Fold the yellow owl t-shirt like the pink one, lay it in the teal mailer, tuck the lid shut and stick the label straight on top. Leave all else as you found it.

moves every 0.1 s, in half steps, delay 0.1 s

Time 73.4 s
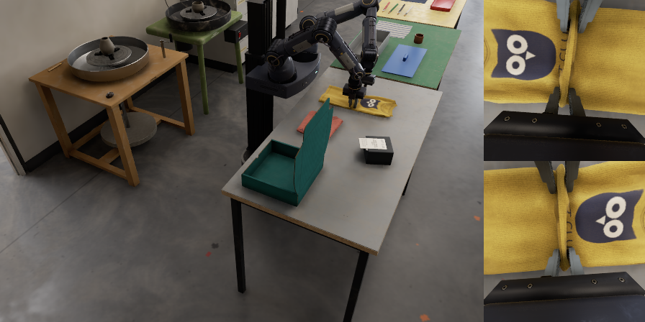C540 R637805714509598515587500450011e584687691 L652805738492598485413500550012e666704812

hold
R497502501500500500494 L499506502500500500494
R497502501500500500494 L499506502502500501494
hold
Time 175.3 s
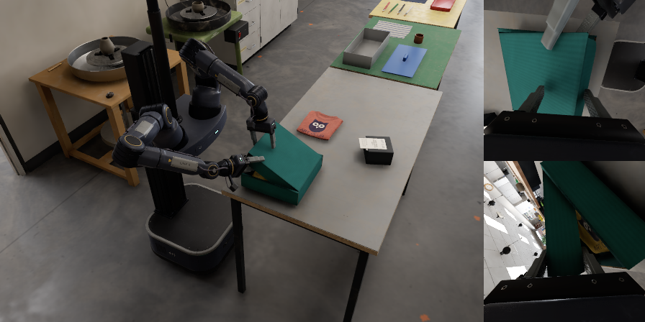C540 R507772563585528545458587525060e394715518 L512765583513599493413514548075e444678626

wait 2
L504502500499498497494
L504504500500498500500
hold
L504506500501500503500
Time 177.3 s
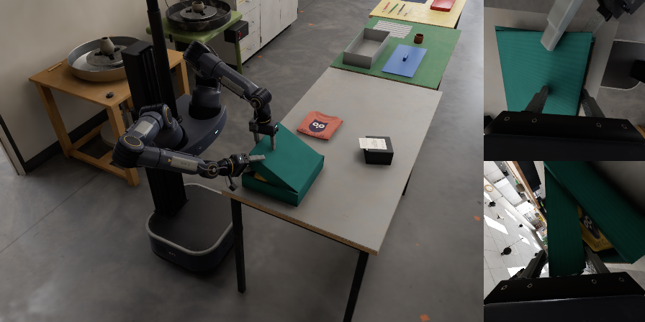C540 R507772564585528545457587526079e393715518 L514767582508600496413509548061e447680624

hold
hold
R498500499
R492496498
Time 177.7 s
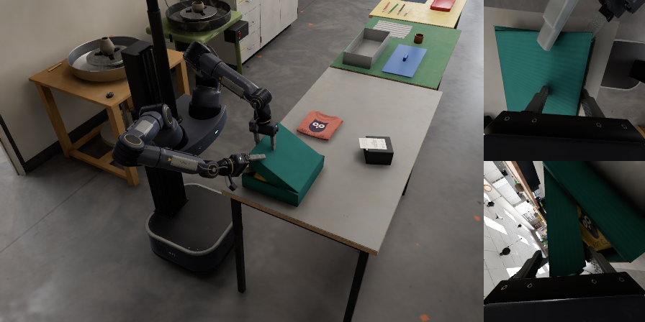C540 R507772564584529545457587525085e394714518 L514767582508600496413509548061e447680624

R485494494
R475490491
R473490488
R471490487
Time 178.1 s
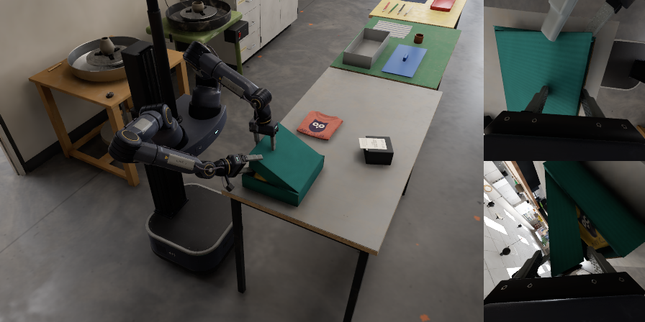C540 R503771561584529545457586525085e392710519 L514767582508600496413509548061e447680624

R473490490
R480492494
R488494496
hold
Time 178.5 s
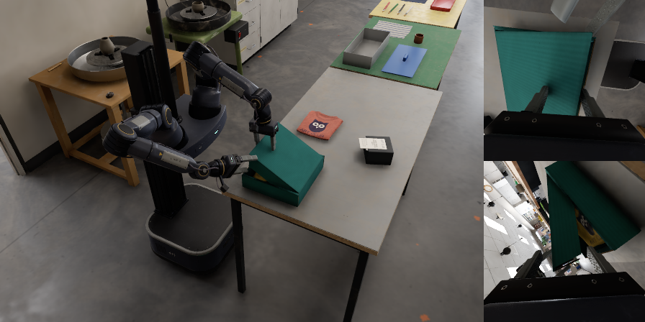C540 R499769559584529545457587525085e388705522 L514767582508600496413509548061e447680624

hold
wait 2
L498502504
L498504504498500499500
L495510504497500496500
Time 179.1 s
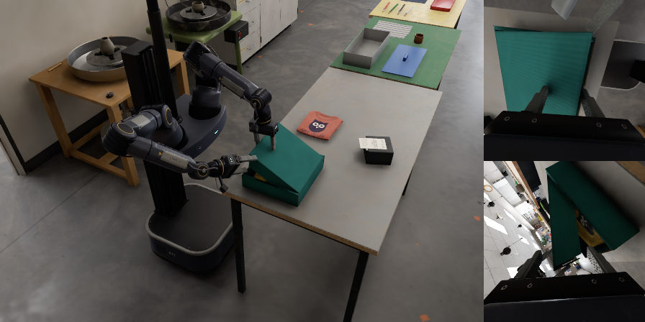C540 R498769559584529545457586525085e388704522 L514767582508600496413509548061e447680624

L494514506496500495500
L493518505495500493500
L492520507495500493500
L492522507494500490500e486498504
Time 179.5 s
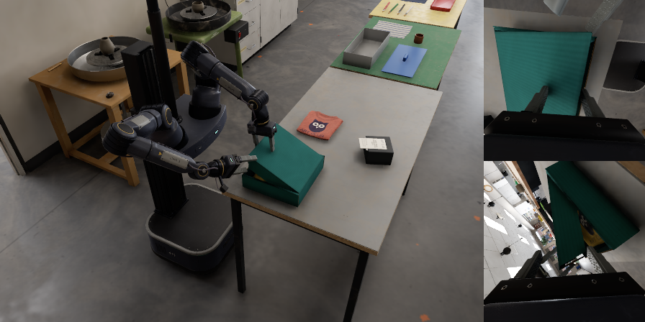C540 R498769559584529545457587525085e388704522 L513770583512599494413513548061e444680624

L492522507494500490500
L493522505494500490500
L493522505495500493500
L494520506495500493500
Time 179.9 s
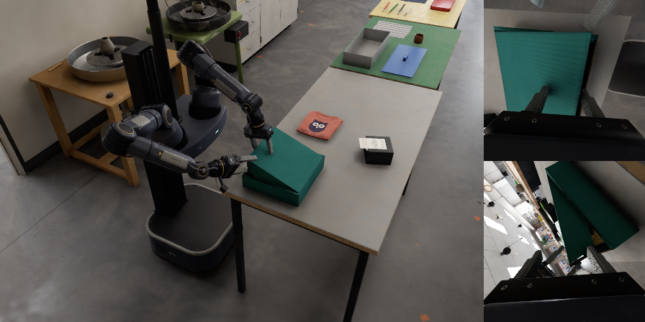C540 R498769559584529545457586525085e388704522 L511775583520597489415523547061e441679625

L495516504495500493500
L497512505
L498506504498500499500
L498504504
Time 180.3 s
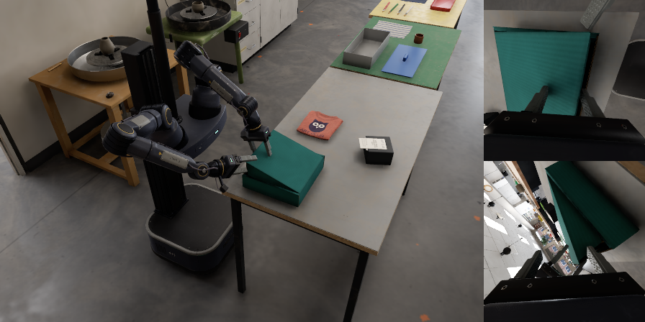C540 R498769559584529545457587525085e388704522 L511778584526596486416529546061e438680625

hold
hold
hold
L498504504500500500500
L498508504497500496500
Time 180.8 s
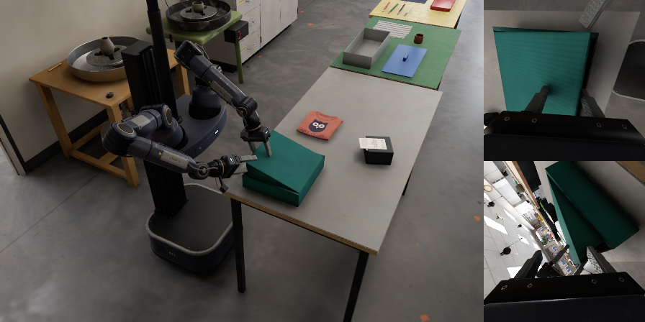C540 R498769559584529545457586525085e388704522 L510779584526595485416530546061e438680625

L497514505497500494500
L497516505497498494500
L497516505497498494500
L497514505496500495515
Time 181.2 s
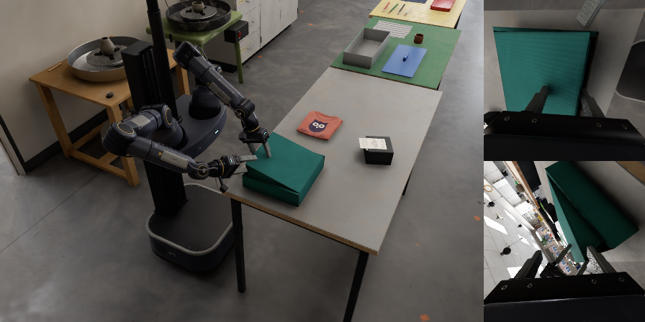C540 R498769559584529545457586525085e388704522 L510781584530594483418534545061e437680625

L497510505499500502500
L495504504505500507500
L494502506508500511500
L495500504506500510500
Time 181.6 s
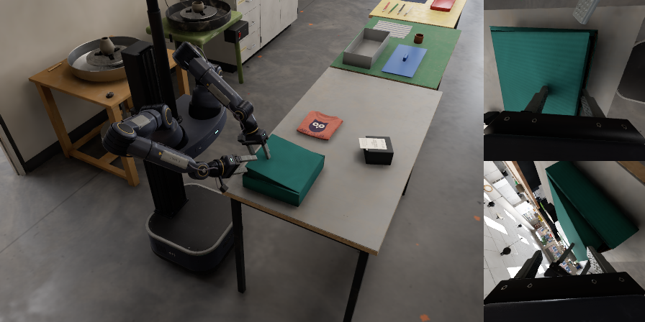C540 R498769559584529545457587525085e388704522 L510784585531593482418536545062e437681624

L495500504506500510500
R498498504 L494500506506500510500
L492502507505498512500
L492502507505498512500
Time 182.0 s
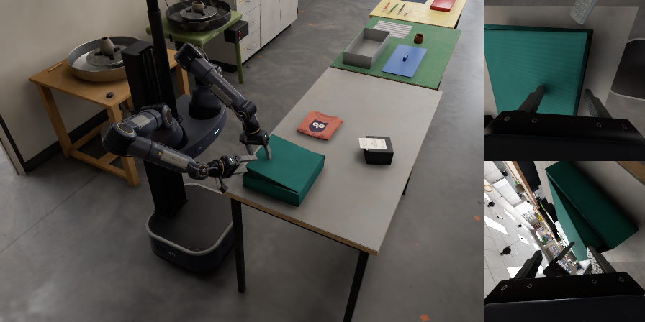C540 R498769559584529545457586525085e387704522 L509784585523596487416527547076e439681623

L495502504505500507500
L498504504504500505500
L498510504503500506500
L498516504504500509500
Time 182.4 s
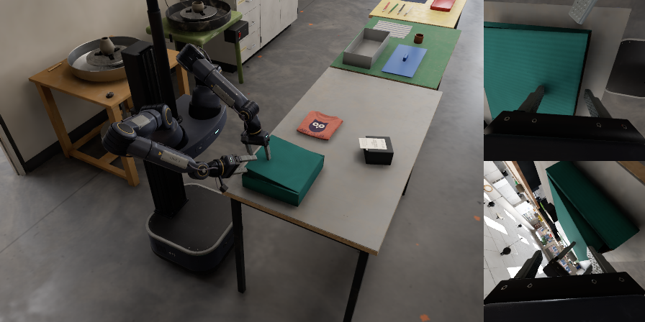C540 R498769559584529545457587525085e387704522 L508784586518598491414520547076e441682622

L498518504504500509500
L498518504506500510500
L498518504506500510500
L498516504504500509500
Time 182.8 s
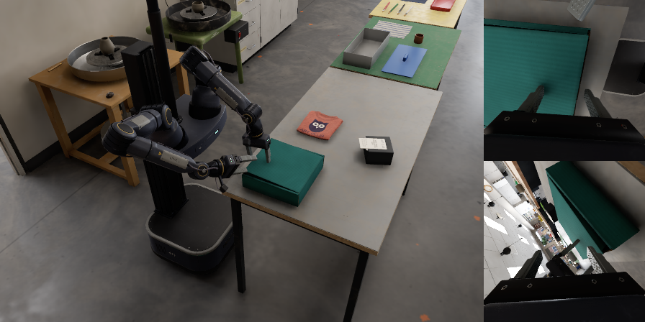C540 R498769559584529545457587525085e387704522 L507788586512599494413513547076e445684620

L498512504503500506500
L499508502
L499504502501500503500
hold
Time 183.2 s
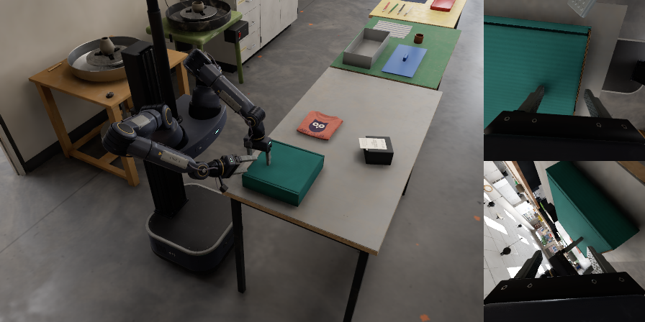C540 R498769559584529545457587525085e387704522 L507790586507600497412508548076e447686619

hold
L499498502
L499494502499500497500
L499488502
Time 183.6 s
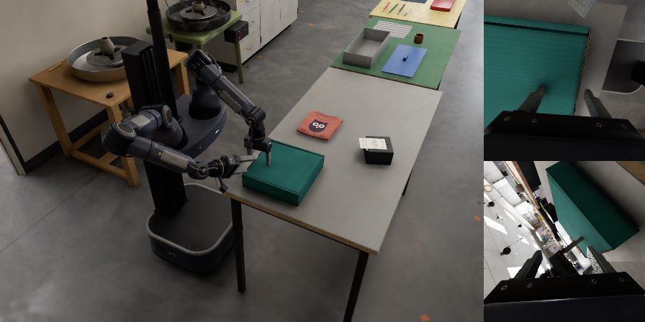C540 R498769559584529545457586525085e387704522 L507790586506600497412507548076e448686619

L499480502497500496500
L502476501497500494500
L503472499497500494500
L504466500496498491500
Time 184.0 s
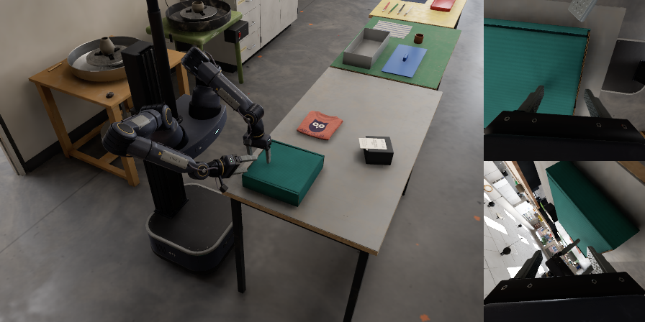C540 R498769559584529545457587525085e387704522 L507787586510599495413511548076e445684620

L509464500494498490500
L513466500494498486500
L519470503493498483500
L512482502493498487500e471506498
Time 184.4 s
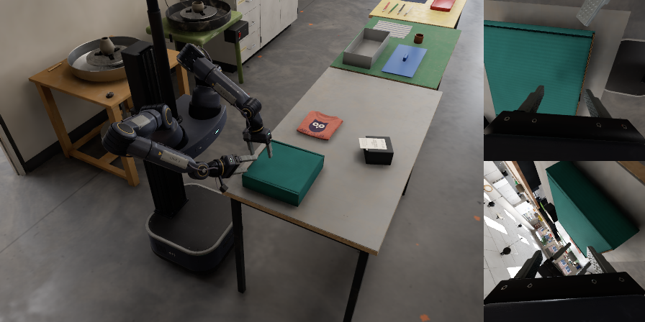C540 R498769559584529545457587525085e387704522 L509780585517598492413519546076e441682623

L505492503e466528484
Le461546472
Le461552472
L501498503500500500494e465554472
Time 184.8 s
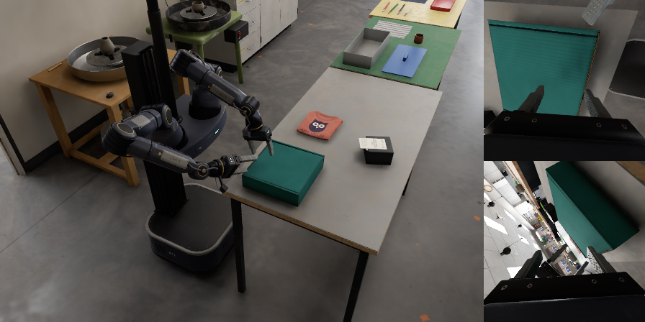C540 R498769559584529545457586525085e387704522 L511778585523597490414525545076e434686620

L518490509497500494500e475540482
L542478515492498485500
L565472523489496478500
L580470529488496476500
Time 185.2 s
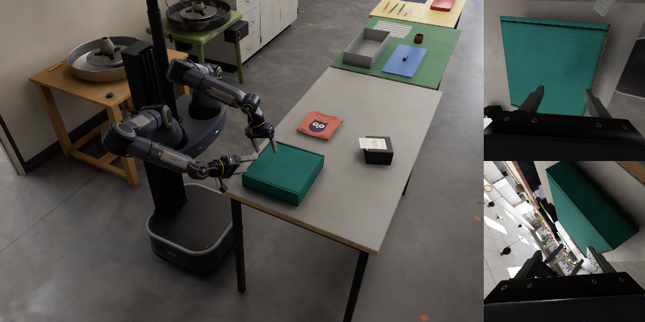C540 R498769559584529545457586525085e387704522 L517775587529595487416532543072e429693617

L592472536489496474494
L599474539489496474500
L602478539488496476494
L604478540488496476500
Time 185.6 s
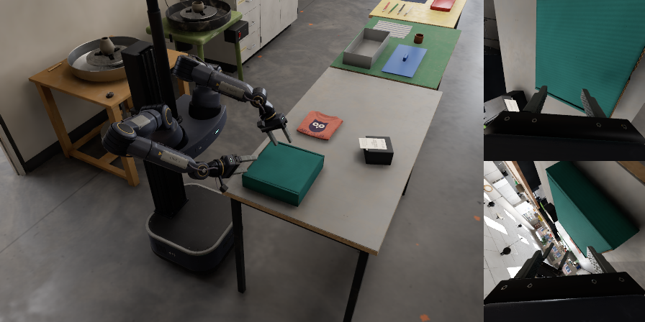C540 R498769559584529545457587525085e387704522 L536770594546586481422550537058e436690617

L600482538488496476494
L594486532488498476500
L593494529488498476494e580482516
L592500531488496476500e572508500
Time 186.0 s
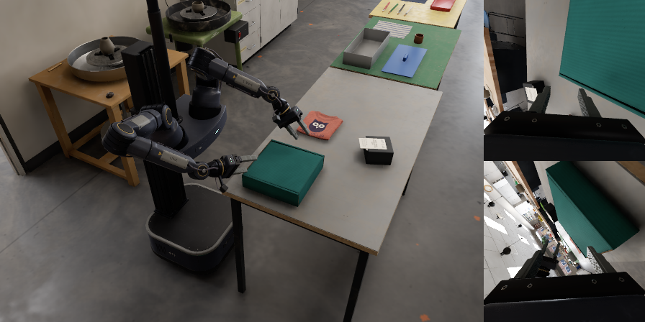C540 R498769559584529545457586525085e387704522 L555767601559577476430564532052e452684620

L592510531488496476494e557552469
L599516531487496473500e551594448
L603522528487496473496e553620444
L601526527486498475500e558628456
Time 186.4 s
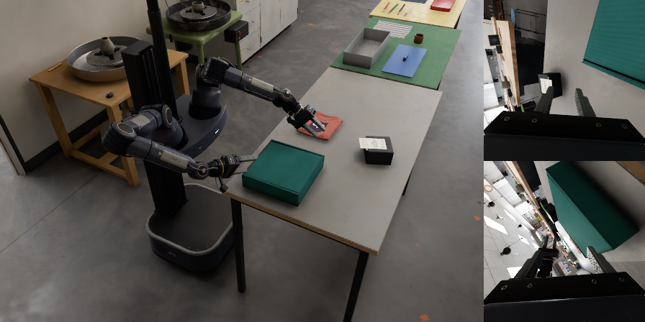C540 R498769559584529545457586525085e387704522 L578770608574561472444579523036e465693616

L596530524486498475500e560632469
L591534521487498473500
L578532515489498474500
L570532510488498476500
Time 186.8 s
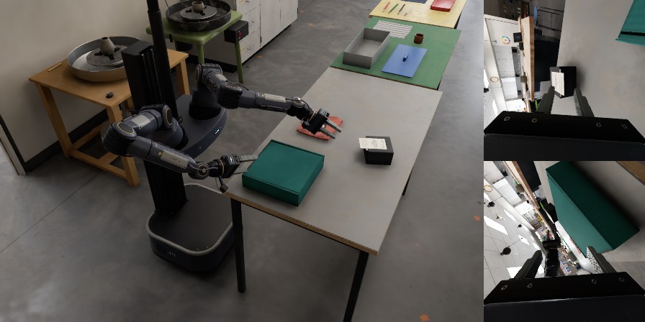C540 R498769559584529545457586525085e387704522 L598776613585544470459590515036e477719609

L555528502487498477500
L544528499490498481500
L537526495492500485500e520562513
L530522495493500487500e524540515
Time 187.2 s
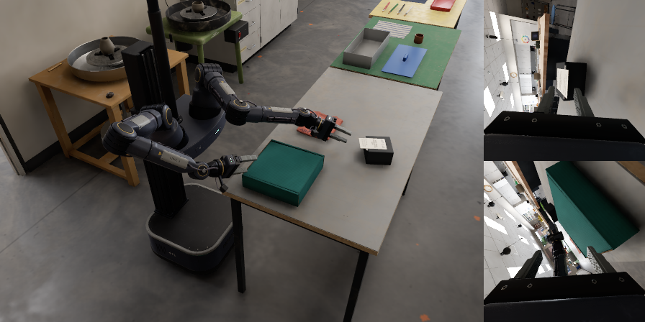C540 R498769559584529545457586525085e387704522 L610782614591529469472596508036e485740611

L524522497493498487500e522530514
L517520498494498490500
L511512497495500493500
L507510499497500494500e505522507
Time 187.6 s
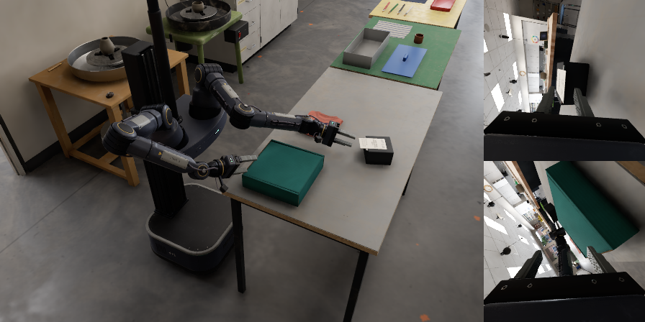C540 R498769559584529545457586525085e387704522 L615787613593520469480598503036e489747613

L504508500498500495500e506508506
Le507500504
L501500503498500499500
hold
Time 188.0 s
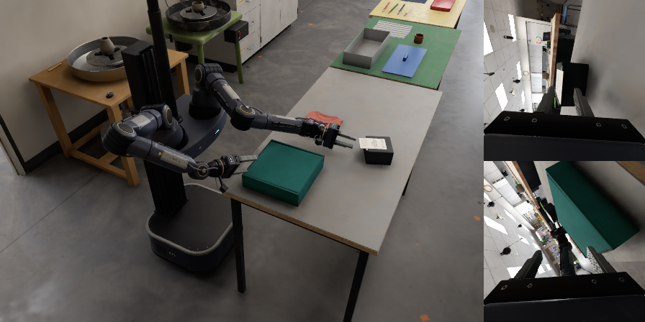C540 R498769559584529545457586525085e387704522 L616788613593517469482598503036e490749614

hold
hold
L502500501501500498500e510492503
L506498501e515492506
L515498501499500497500e519496510
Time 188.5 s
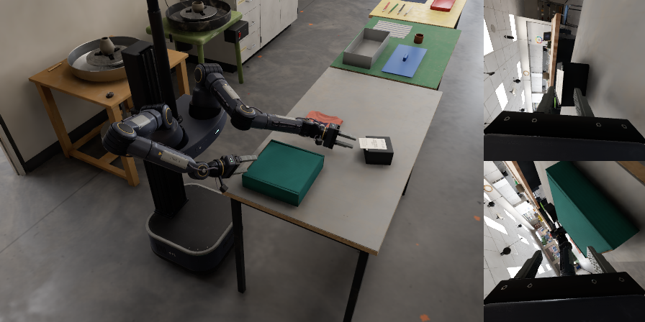C540 R498769559584529545457586525085e387704522 L616788613593517469483599502036e491749615

L522496501498500495500e522500514
L525498500498500495500e527504517
L526498498498500495494e523504517
L525498500500500496500e525504518
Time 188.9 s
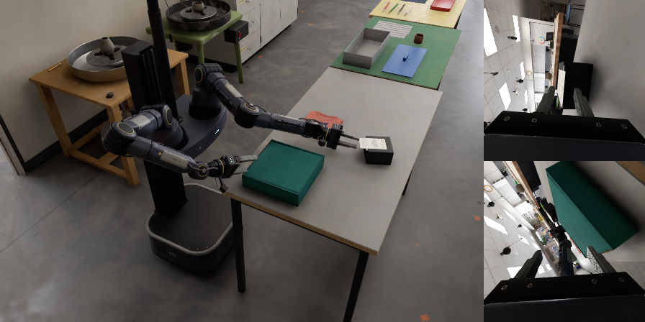C540 R498769559584529545457586525085e387704522 L620788612594514469486599502036e495748617

L522498501500500496500e523504517
L517498502499500497493e518500514
L511498501499500497500e517496511
hold
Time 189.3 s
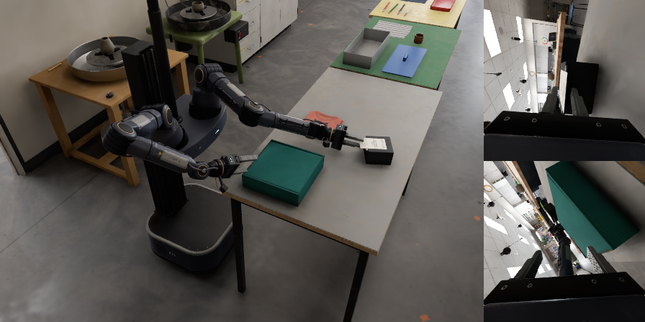C540 R498769559584529545457586525085e387704522 L625788612594511469489599502024e499749620

hold
hold
L499500502500500500494
hold
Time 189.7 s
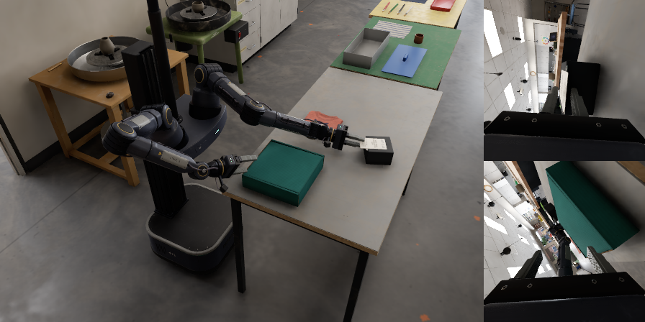C540 R498769559584529545457586525085e387704522 L626788612594510469490599502024e500748621

L498498504500500500494
L498498504
L499498502498500499496
hold
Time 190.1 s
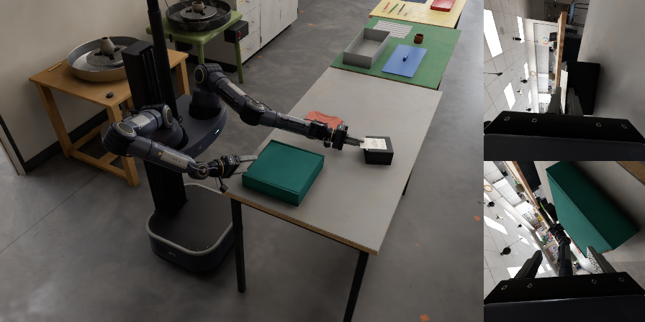C540 R498769559584529545457587525085e387704522 L626788612594510469490599502012e500748621

L499498502500500500497
hold
hold
hold
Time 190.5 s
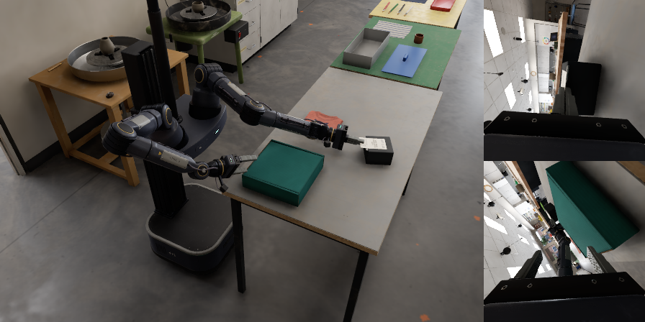C540 R498769559584529545457587525085e387704522 L626787612594510469490600501000e500748621

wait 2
L498502504501500503500
L498500504502500505500
L498496504502500510500
L501492503501500512500
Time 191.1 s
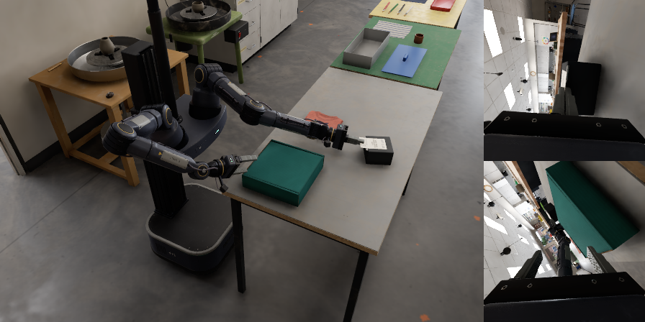C540 R498769559584529545457586525085e387704522 L626787612594511469489599501000e500747621

L501486503501500514500
L501482503502500517500
L501480503503500520500
L503480504502500522500
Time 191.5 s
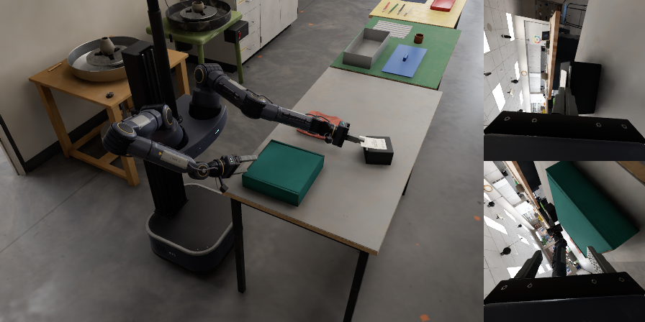C540 R498769559584529545457586525085e387704522 L626785612593521469479598503000e502738621

L503480504502500522500
L505480503503500520500
L504480502502500517500
L500476500500500513500
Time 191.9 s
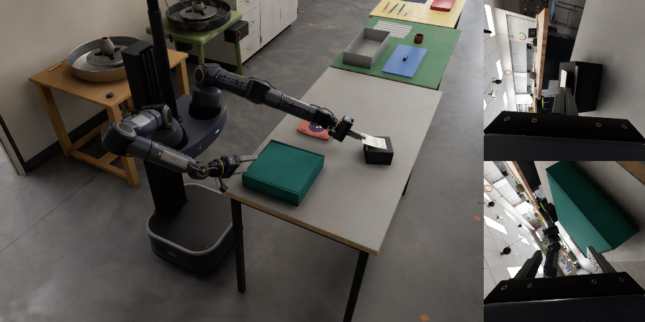C540 R498769559584529545457587525085e387704522 L627782612589535469465594504000e507723626

L497474501501500507500
L495472502500500504500
L492474502
L492472502501500503500
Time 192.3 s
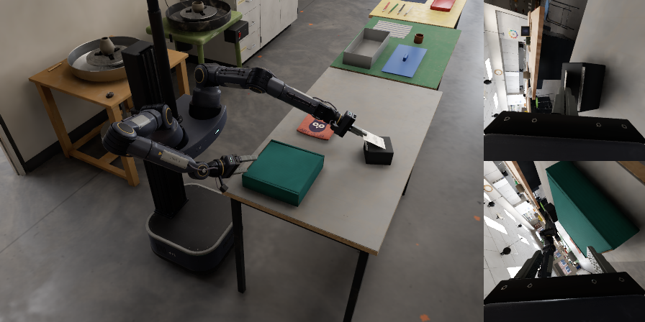C540 R498769559584529545457587525085e387704522 L627777612586541470459591505000e509713632

L491474504
L489472503501500503500
L489478503
L492480502
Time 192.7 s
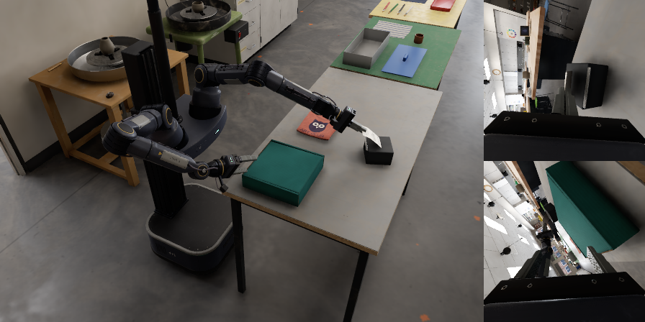C540 R498769559584529545457587525085e387704522 L625771612585542470457590505000e508706634

L492486502
L495490502
hold
L498498504
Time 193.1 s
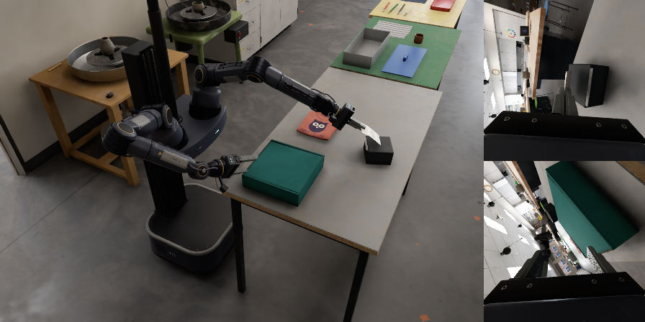C540 R498769559584529545457587525085e387704522 L624768612585543470457590505000e506703634

hold
hold
R501498503500498500500 L497498501
R503500504497496501500 L493496501
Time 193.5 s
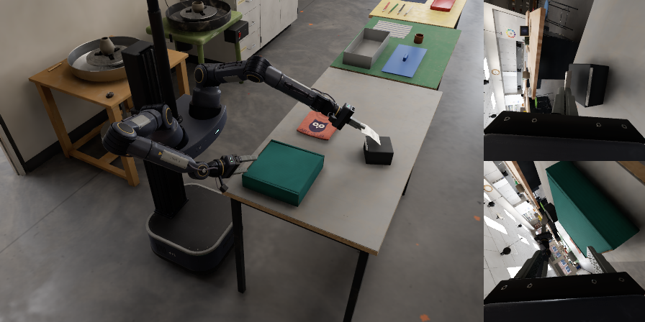C540 R498769559584529546457586525085e387704522 L624768612585543470457590505000e506703634

R505500503493494501500 L487494500499502502500
R507500504490490502497 L480492499
R511500506487486502500 L474490497500504500500
R515502506485484503500e552462514 L469488495
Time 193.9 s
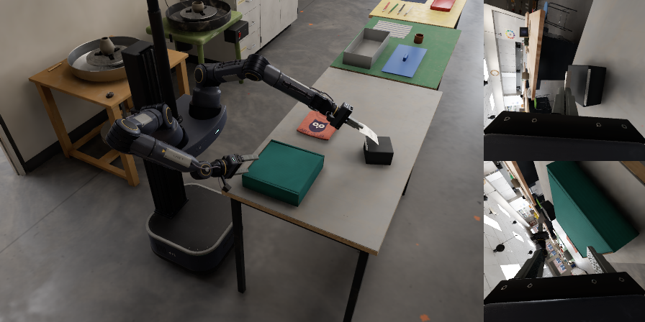C540 R500769559581532549455587518085e391701523 L621767611585543469456590505000e505700634

R519502508482480504500e564452521 L461486493500504500500
R520502506479476505500e571454524 L456484492500506500500
R524502506475472505497e577454530 L448482490500506500500
R524504506474472506500e579458535 L443482488500506500500
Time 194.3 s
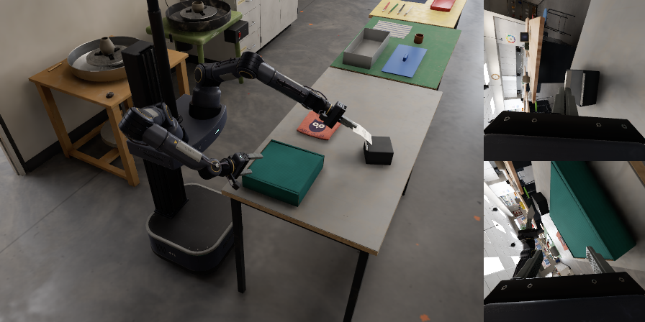C540 R504770560572541556451587499079e403693527 L612764610583543466457590507000e499696631

R523504508474472506497e577462539 L436484484499508502500
R524504506475472505500e573466541 L432486484499508502500
R525502504475472505497e572472543 L430490483502508501500
R525504504474472506500e569478544 L429496480502510501500
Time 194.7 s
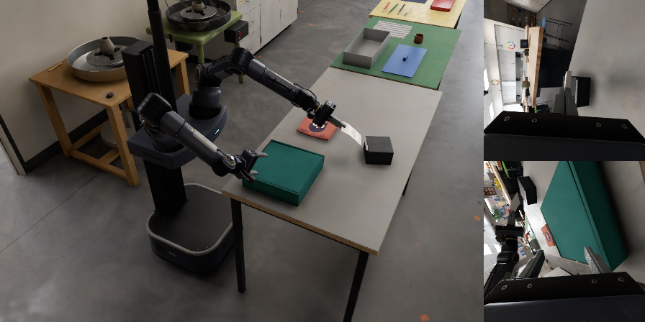C540 R509771561558554561451583472073e418685535 L599761606581544461457590510000e489690628

R523504503475472505497e565482544 L429498480500510500500
R523504503473472504500e566484547 L427498479500510500500
R523504503473472504497e566486551 L426500476499510502500
R523502503474472506500e565492553 L428502477499508502500
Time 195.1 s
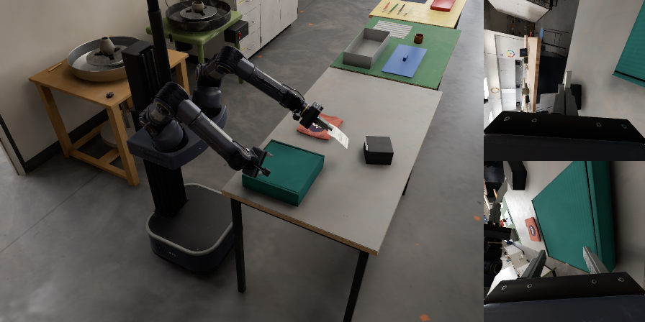C540 R514772561545566560456575451070e432680544 L586761601579544456457589513000e478686625

R523504503474472506497e562498554 L426502476500510500500
R524502502475472505500e561500555 L427502475502510501500e444496486
R524504502475472505497e560504557 L427502475502510501500
R525502500475472505500e557508558 L429502476499510502500
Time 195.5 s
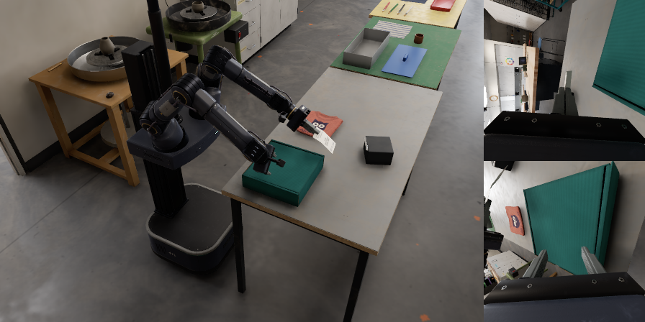C540 R519773561529579554468561427061e445679556 L568762595575545451457589517000e467684622

R525502500475472505497e555510559 L429502476499510502500
R524502502473472504500e554514561 L429502476500510500500
R525504500472472505497e555518563 L426504476500510500500
R523502499474472506500e551524561 L432504479500508500500
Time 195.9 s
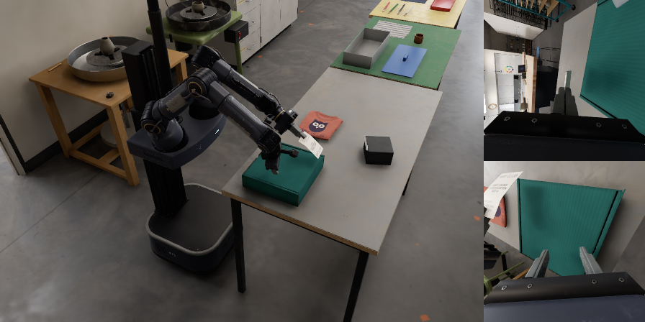C540 R525774561516589542483544412055e456680569 L553762589571545445458589520000e455683621

R524502497475472505497e548528560 L436506479502508501500
R526502498475472505500e545532560 L440512481502506501500
R523500499475474505497e539532555 L449514484499504502500
R523500499478476504500e534532547 L454516484499506502500
